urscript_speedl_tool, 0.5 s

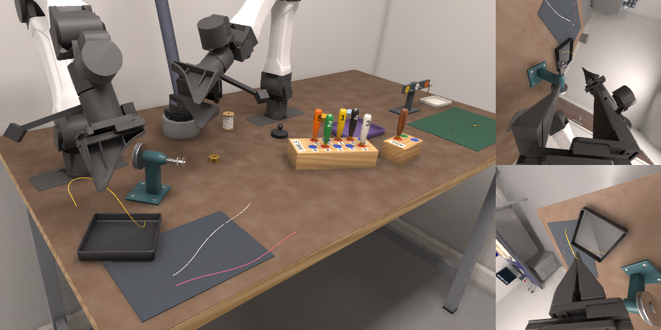R -215 353 570, 37 84 -39, -48 54 70, 0. L -76 303 778, -38 35 -86, -4 -93 -36, 60. Camera 463, 3 47 88, 100 -6 0

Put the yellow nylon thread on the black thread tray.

speedl(in_tool([-0.039, 0.039, 0.090, 0.06, 0.00, 0.64]), a=5) # right
rq_move(255) # right
speedl(in_tool([0.000, 0.000, 0.000, 0.00, 0.00, 0.00]), a=5) # left
rq_move(50) # left
